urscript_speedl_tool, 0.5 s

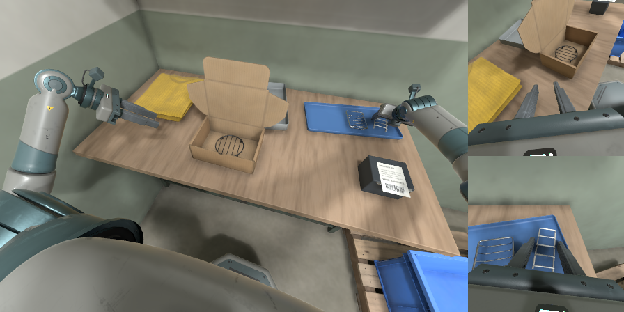R 684 559 630, 34 72 61, 87 0 -49, 61. L -290 439 494, 65 71 28, 40 0 -92, 41. Base. Camera 582, 0 80 60, 100 0 0

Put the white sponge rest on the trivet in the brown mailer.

speedl(in_tool([-0.001, 0.000, 0.000, 0.00, 0.00, 0.00]), a=5) # right
rq_move(170) # right
speedl(in_tool([0.000, 0.000, 0.000, 0.00, 0.00, 0.00]), a=5) # left
rq_move(174) # left
set_base([0.000, 0.000, 0.000])
